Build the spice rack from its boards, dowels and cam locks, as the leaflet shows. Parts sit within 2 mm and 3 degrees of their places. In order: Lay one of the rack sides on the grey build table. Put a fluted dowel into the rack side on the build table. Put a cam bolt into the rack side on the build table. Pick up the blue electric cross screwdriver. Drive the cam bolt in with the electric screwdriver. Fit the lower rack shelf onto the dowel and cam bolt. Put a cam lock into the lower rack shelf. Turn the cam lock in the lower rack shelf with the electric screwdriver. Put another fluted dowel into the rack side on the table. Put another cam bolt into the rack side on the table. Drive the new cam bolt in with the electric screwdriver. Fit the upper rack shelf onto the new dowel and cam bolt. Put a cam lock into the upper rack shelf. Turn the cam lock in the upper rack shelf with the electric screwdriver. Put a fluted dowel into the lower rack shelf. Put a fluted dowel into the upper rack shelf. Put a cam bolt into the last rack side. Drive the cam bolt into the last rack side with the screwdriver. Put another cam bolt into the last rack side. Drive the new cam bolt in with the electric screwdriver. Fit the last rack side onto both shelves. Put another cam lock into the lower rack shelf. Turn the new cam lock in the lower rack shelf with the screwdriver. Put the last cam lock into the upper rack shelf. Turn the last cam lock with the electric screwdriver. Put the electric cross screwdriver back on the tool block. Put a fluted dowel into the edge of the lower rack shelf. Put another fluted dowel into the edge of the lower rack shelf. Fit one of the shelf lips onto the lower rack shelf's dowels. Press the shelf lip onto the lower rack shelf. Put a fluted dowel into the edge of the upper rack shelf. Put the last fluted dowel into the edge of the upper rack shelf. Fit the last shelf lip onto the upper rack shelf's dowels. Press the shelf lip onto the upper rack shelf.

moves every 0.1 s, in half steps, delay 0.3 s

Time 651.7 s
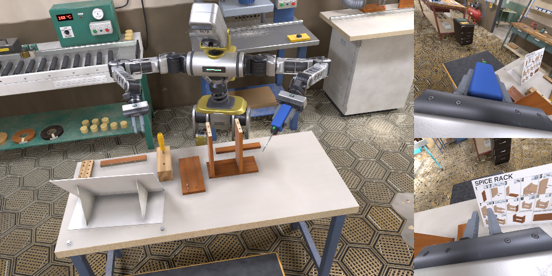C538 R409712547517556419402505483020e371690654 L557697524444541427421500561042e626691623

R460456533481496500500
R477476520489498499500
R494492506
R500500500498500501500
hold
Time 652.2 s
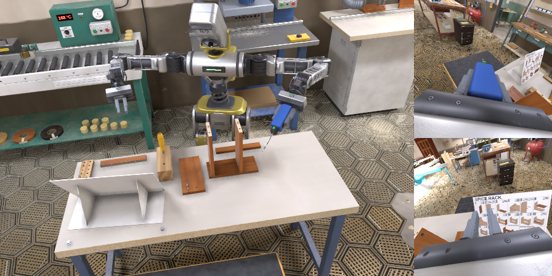C538 R395695557522537410403500476020e371691675 L557697524444541427420500561042e626691623

hold
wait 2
B499500498
B496500489
B492500474
R497500503 B487500459
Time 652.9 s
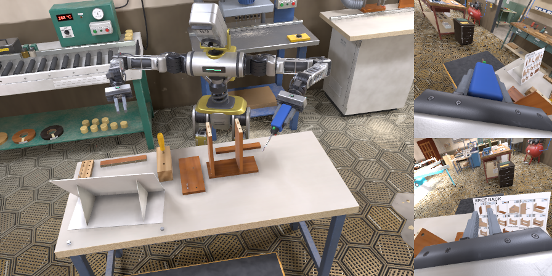C538 R395694557523536409403500476020e371691676 L557697524445541427420500561042e626691623

L496496501 B483501447
R498500505 B480501439
B478501433
L499498503 B477502430
B478502431
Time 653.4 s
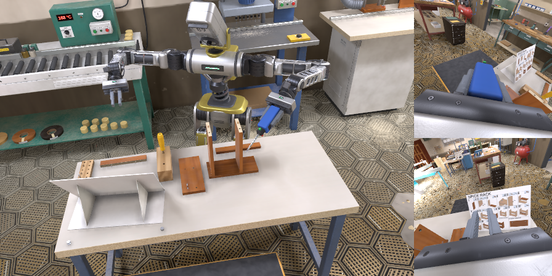C538 R383694576512536407401500487020e375691697 L541697524436541435428500570042e621691614

B479501436
L502500499 B482501444
B485501454
B490501467
R502500496 L503500497 B495500482
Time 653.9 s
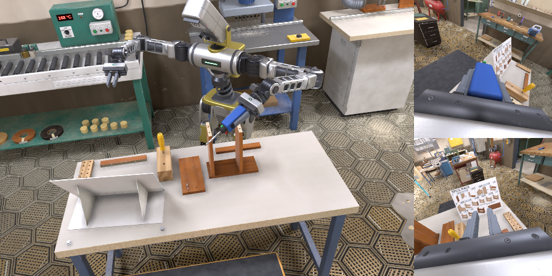C538 R369694617490536407401500511020e391691741 L510696529423541451447500585042e607691596

hold
L503498500
hold
R500498500 L501498501
hold
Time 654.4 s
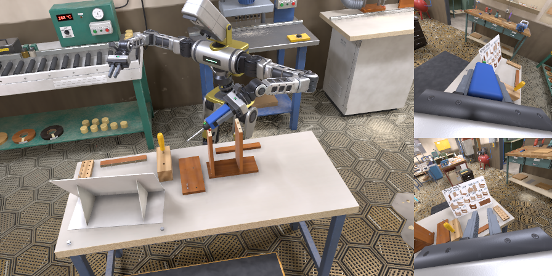C538 R366694641477536409403500524020e401691757 L494697535417541462458500591042e600691590

R500500500
hold
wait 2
L486516497503504489500
L472536494506508475500
L455554492510510465500
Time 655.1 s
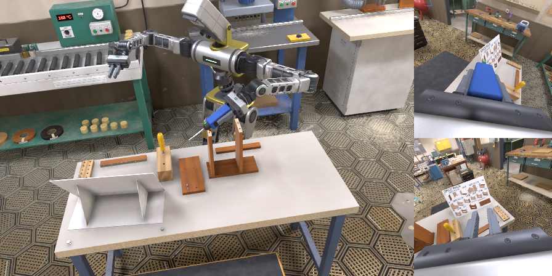C538 R366694640478536409403500524020e401691756 L494697535417541462458500591042e601691590

L448562490511510458500
L445566490512512453500
L443568492512512453500
L442570493511512452500
L442568493511512452500
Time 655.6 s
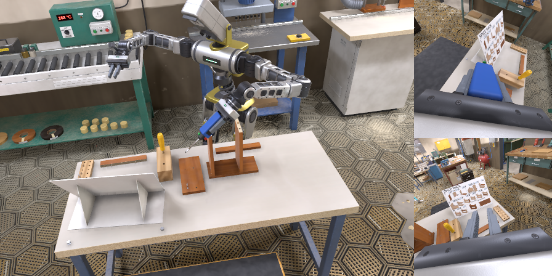C538 R366694640478536409403500524020e401691756 L485708533428563471465503594042e587692579

L442568496512512453500e368490474
L443570500512512453500e363488488
L446568503511510455500
L451562505511508458500
L459550507508508466500
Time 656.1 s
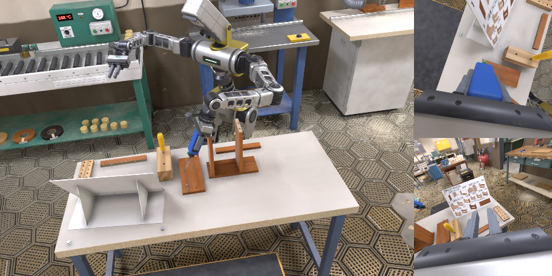C538 R366694640478536409403500524020e401691756 L469728531463592488479504598042e554690567

L470538507506506475500
L486518503503502486500
L496504501
hold
hold
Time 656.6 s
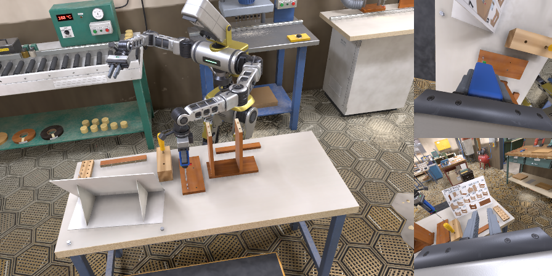C538 R366694640478536409403500524020e401692756 L457744532498600500488500599042e518691572

hold
hold
hold
hold
hold
L500496500
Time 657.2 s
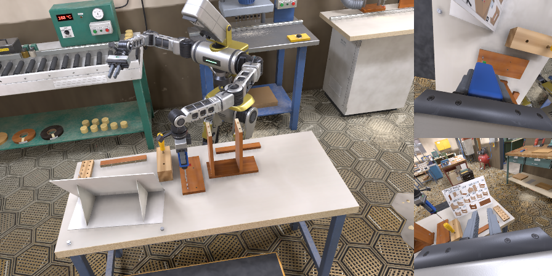C538 R366694640478536409403500524020e401692756 L456745532500600500488500599042e516691573

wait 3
L500510500
L501520501
L501514501
hold
L500498500
hold
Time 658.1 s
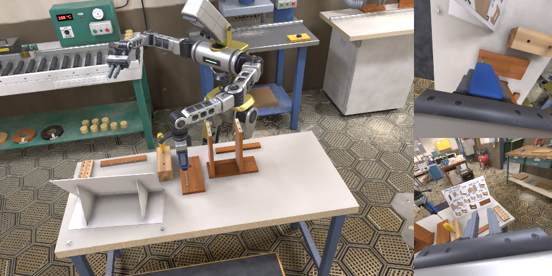C538 R366694640478536409403500524020e401692756 L456747532500600500488500599042e516692573

hold
L501504501
L501510501
L501512501
L500514500
L501518499
L501522499
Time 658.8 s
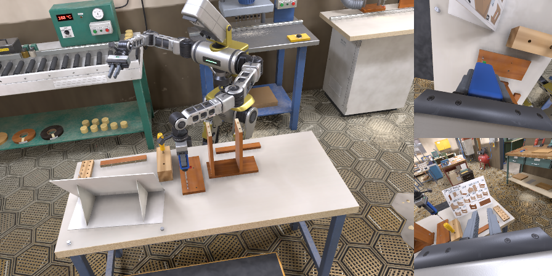C538 R366694640478536409403500524020e401692756 L457749532500600500488500599042e517693573

L501524499
hold
hold
L501524499
hold
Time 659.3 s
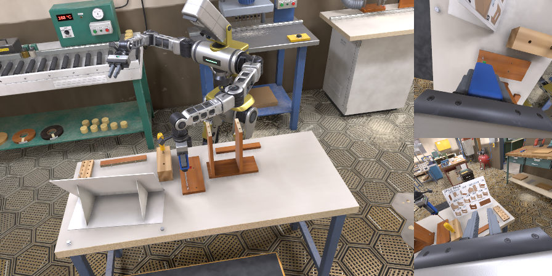C538 R366694640478535409403500524020e401692756 L457749532499600500487500599042e516694573

L501524499
hold
L501524499
L501524499501502499500
hold
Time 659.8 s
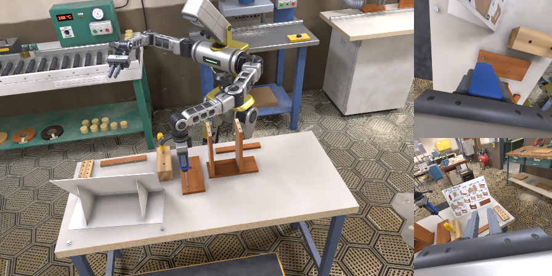C538 R366694640478535409403500524020e401692756 L457749532499600500487500599042e516694573

hold
L500524500
hold
hold
L503524500
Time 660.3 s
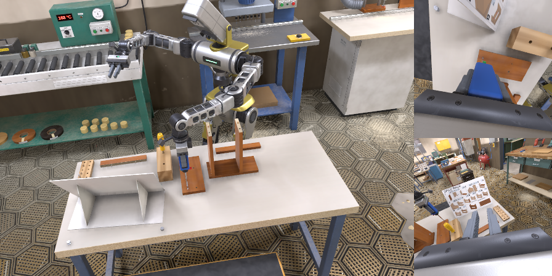C538 R366694640478535409403500524020e401692756 L457750532499600500487500599042e516694573

hold
L501524499
hold
L500524500
hold
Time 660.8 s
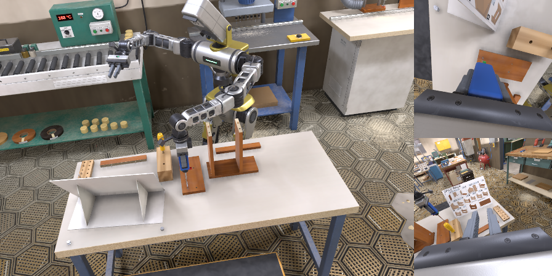C538 R366694640478535409403500524020e401692756 L457750532499600500487500599042e516694573

L503526500
hold
hold
L501526499
hold
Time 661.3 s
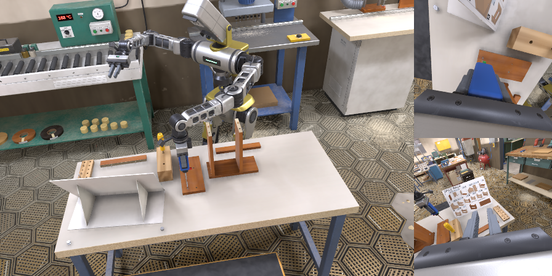C538 R366694640478535409403500524020e401692756 L456750532500600500486500599042e516694573

hold
hold
hold
hold
hold
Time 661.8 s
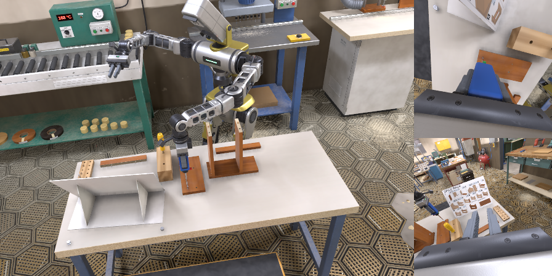C538 R366694640478535409403500524020e401692756 L457751532499600500486500599042e516694573

hold
hold
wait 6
L501518501
L501512501
L501510499
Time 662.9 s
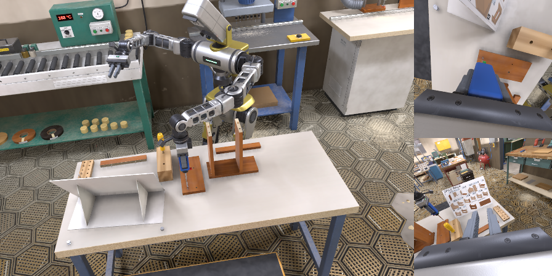C538 R366694640478535409403500524020e401692756 L456751532499600500486500599042e516694573

hold
hold
L501486501
L503460500500502500500
L508430497500500506500
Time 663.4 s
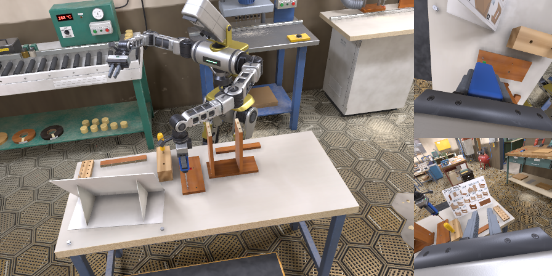C538 R366694640478536409403500524020e401692756 L456751532500600500487500599042e516694573

L516414496497498511500
L525420491494494525500
L534432491493492541500
L544434493490490550500
L551432497489488551500
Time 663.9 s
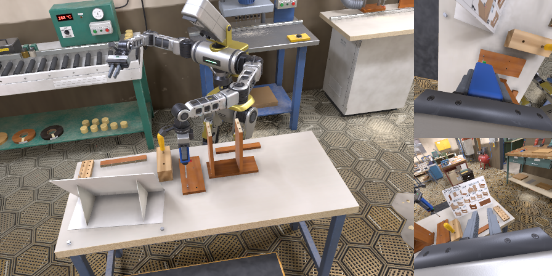C538 R366694640478536409403500524020e400692756 L458738532496600499487500599042e521688571

L554432503486486551500
L554434505486486551500
L555432507486488551500
L558432507486488551500
L562434511486486548500
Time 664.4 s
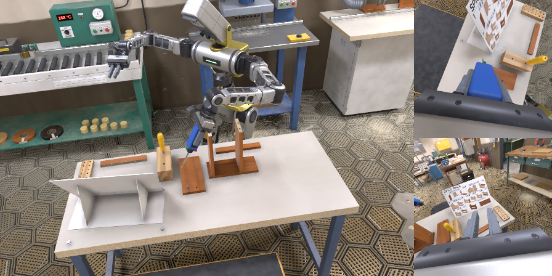C538 R366694640478536409403500524020e401692756 L472717530449585484475503597042e559689568

L564438515486486545500
L557450517487490538500
L548464514490492530500
L528478508494494517500
hold
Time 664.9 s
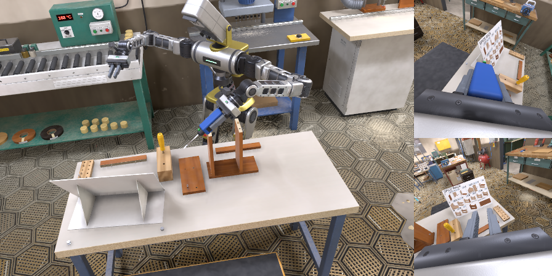C538 R366694640478536409403500524020e401692756 L489700534421551466461502592042e592692582

L500498500
hold
hold
B502500506
B505500517
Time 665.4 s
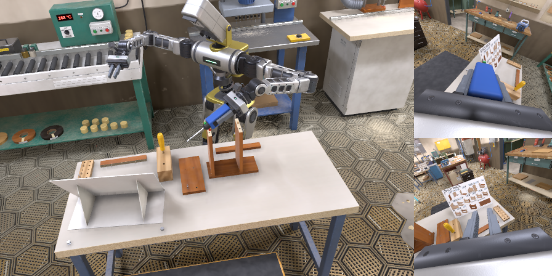C538 R366694640478536409403500524020e401692756 L494696535417541462458500591042e600692590

B509500531
R501500496 L501500499 B512501544
B515501554
B518501563
L503498500 B520501569
